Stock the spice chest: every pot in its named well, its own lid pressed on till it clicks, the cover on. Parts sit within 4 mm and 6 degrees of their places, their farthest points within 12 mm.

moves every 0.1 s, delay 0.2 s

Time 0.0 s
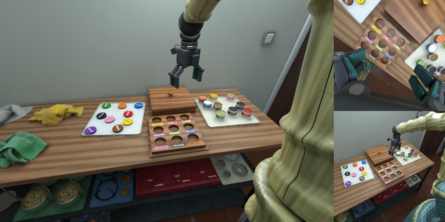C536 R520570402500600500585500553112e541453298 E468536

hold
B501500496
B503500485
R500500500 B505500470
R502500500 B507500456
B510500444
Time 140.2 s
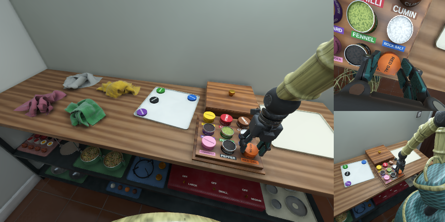C541 R584623338500600500597500476056e580459282 E501541

hold
hold
R499499500
R499497500
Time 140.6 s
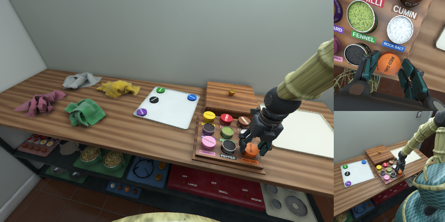C541 R584623338500600500597500477067e580458282 E501541

R498490501
R494482505500499500500
R484477515500495500503
R473478526500491500500
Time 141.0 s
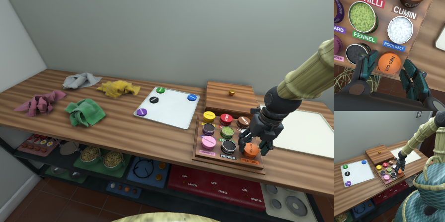C541 R583621338500600500597500477068e579458280 E501541

R465487533500488500500
R462497536500487500500
R461503537500487500500
R461505537500487501500
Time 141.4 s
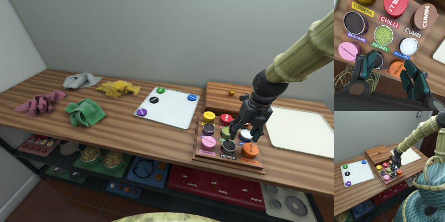C541 R573612348500600500599500489071e575456279 E501541

R460505536500487501500
R461506536501487501500
R460506537501487501500
R460506538501487500500
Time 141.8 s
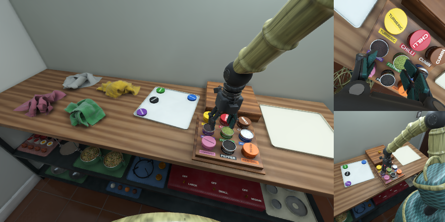C541 R555614364500600499600500508071e569461292 E501541

R461506537501487500500e489518530
R461506537500487501500e492520530
R461506537500487501500e489521529
R461506537501487501500e486521528
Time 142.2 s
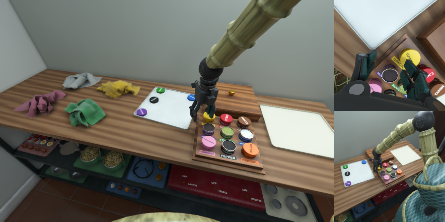C541 R538617380501600500596499528071e563468305 E501541

R460506537501487500500e486522528
R461506536501487500500e485523528
R461506537501487501500
R461506537501487501500
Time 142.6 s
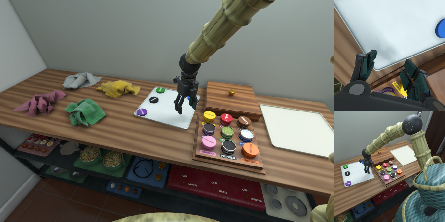C541 R521619397501600499588500547071e556477318 E501541

R461506537500487500500
R461506537500487500500
R461507537501487501500
R461508536501487501500
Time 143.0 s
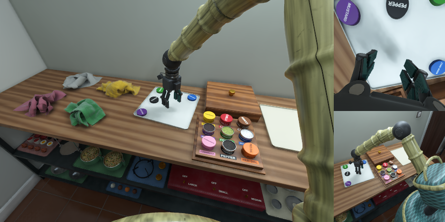C541 R503621413500600499577500563071e549489330 E501541

R464509534501488500500
R467510531501490500500
R476511522501492500500
R486511513501495500500
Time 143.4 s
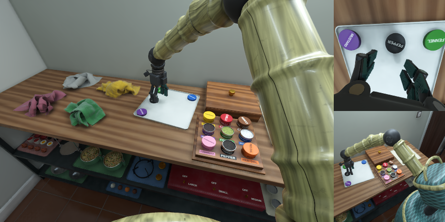C541 R486625429500600499564501577071e540504341 E501541

R494507506
R499502502
hold
hold
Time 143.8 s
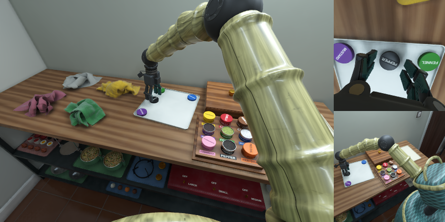C541 R479629435501600499557500582071e534513346 E501541

hold
hold
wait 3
R501504499
R501508499
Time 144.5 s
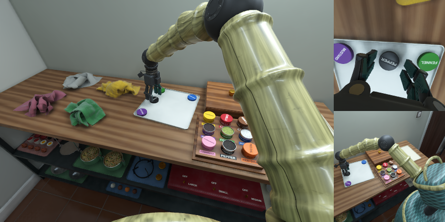C541 R479629435500600500557500582071e535513345 E501541

R500510499
R500509500
R500506500
R500504500500500500475
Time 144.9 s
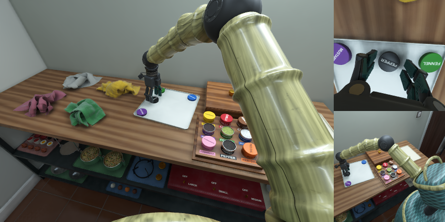C541 R479632435500600500557500582071e534514346 E501541

R500503499
hold
hold
hold
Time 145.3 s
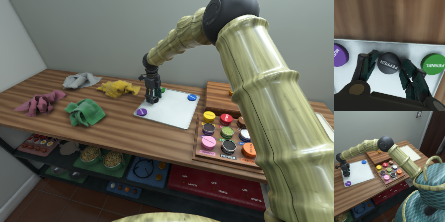C541 R479634435500600500557500582058e534515347 E501541

hold
R504493495500502501500
R511486488500504501500
R522483476500508500500
R530485466500512499500
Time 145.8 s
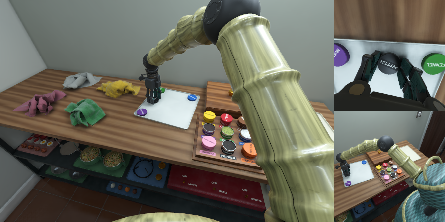C541 R480633434500600500558500581056e535514346 E501541

R535487461500515500500
R536489460499515500500e522464475
R538491459499515500500
R538492459499515500500
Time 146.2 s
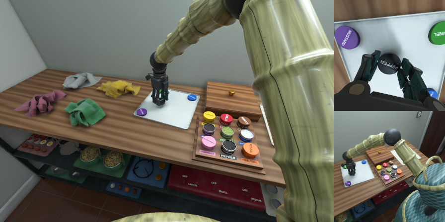C541 R492627421500600501571500570056e542498336 E501541

R537492459499515499500
R537492459499515499500
R537492459499516500500
R537492459499516500500
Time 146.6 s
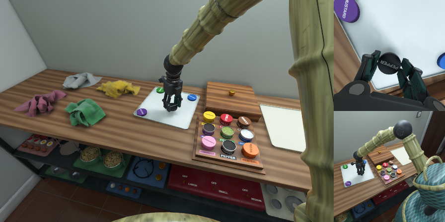C541 R508623403500600501585500552056e550483324 E501541

R538492459499515500500
R537492459499515499500
R537492459499515499500
R537492459499515500500
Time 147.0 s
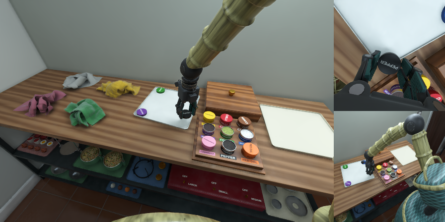C541 R525620385499600501595501531056e556472311 E501541

R537492459499515500500
R537492459499515499500
R537493459499515499500
R537495460499515499500
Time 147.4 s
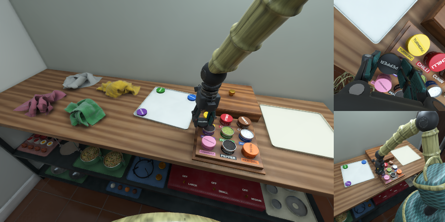C541 R541616367499600501600501508056e561463296 E501541

R536500462499515499500
R532505465499513500500
R521510476500509500500
R511513488500505499500
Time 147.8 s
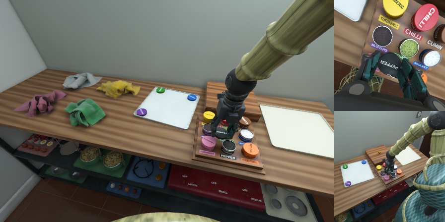C541 R557615350500600500599500485056e565457283 E501541

R504509496
hold
hold
hold
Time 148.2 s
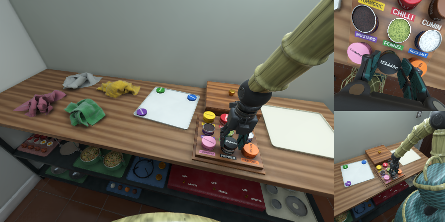C541 R564619342500600500597500477056e566456282 E501541

R500501501
R500502500
R499502499
R499503499
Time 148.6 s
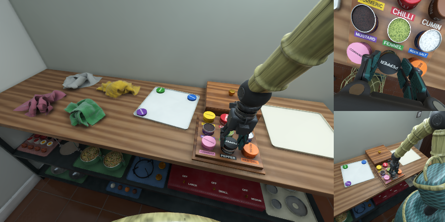C541 R564619342500600500597500477056e566457282 E501541

R499505499
R500505500
R500505500
R500505500
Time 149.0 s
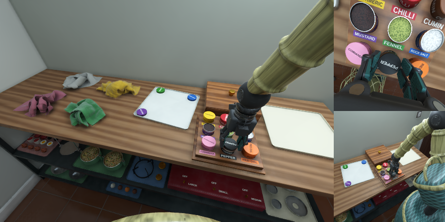C541 R564621342500600500597500477056e566457284 E501541

R500505500
hold
R500500500
hold
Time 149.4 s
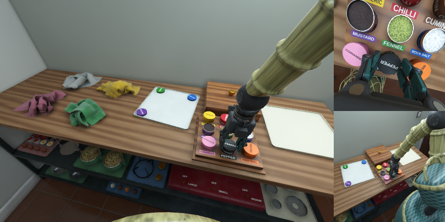C541 R564622342500600500597500477056e566458286 E501541

hold
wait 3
R500502500
R500505500
R499507500
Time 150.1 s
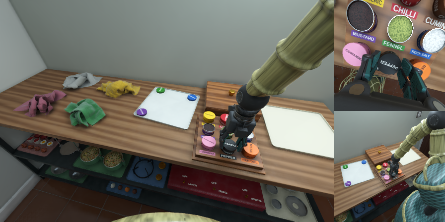C541 R564622342500600500597500477056e566458286 E501541

R500508500
R500508500
hold
hold
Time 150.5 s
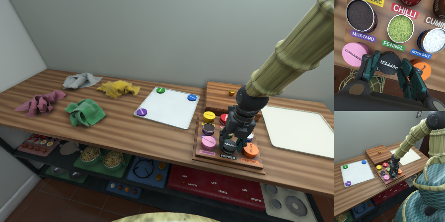C541 R564623343500600500597500477056e566458287 E501541

R500504500
R500501500499500500512
R500500500
R500500499500500500500
hold
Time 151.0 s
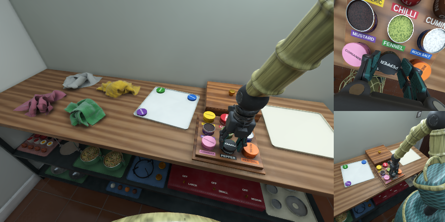C541 R564623342500600500597500477056e566458286 E501541

R499498500
R499491503
R498483508500500500503
R494480521
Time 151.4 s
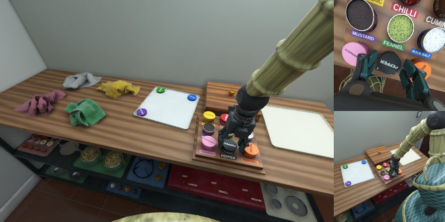C541 R564623342500600500597500477068e566458286 E501541

R491483537
R488492547
R487500551
R487502551
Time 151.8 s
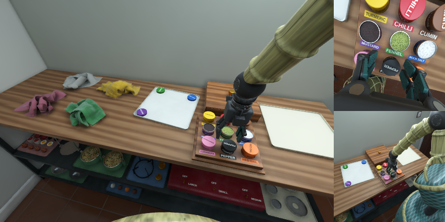C541 R561615352500600500597500477068e565457285 E501541

R488502551
R487502551
R487502551
R487502551
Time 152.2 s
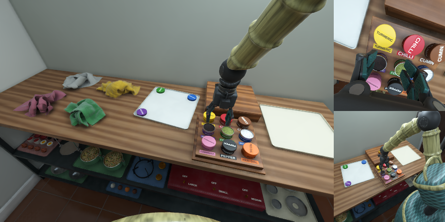C541 R556615374500600499597500477071e561464298 E501541

R487502551
R487502551
R487502551
R487502551e494525529
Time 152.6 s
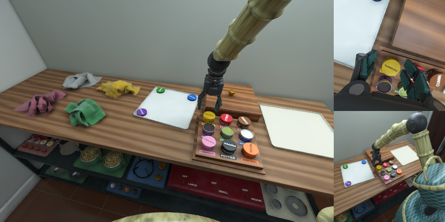C541 R550616396500600499597500477071e557473312 E501541

R487503551e494527529
R488506551e493530530
R488510549e492533530
R489517544e493535529
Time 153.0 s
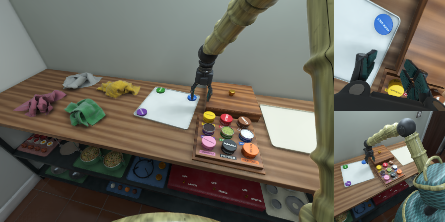C541 R544617419500600499597500477071e554484325 E501541

R491523536e494534526
R494523522e496524518
R497518509e498514510
R499509501e499505503
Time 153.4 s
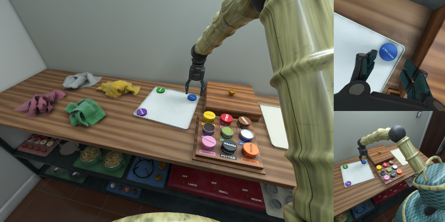C541 R540624438500600499597500477071e551500338 E501541

hold
R501500500
hold
R500501500
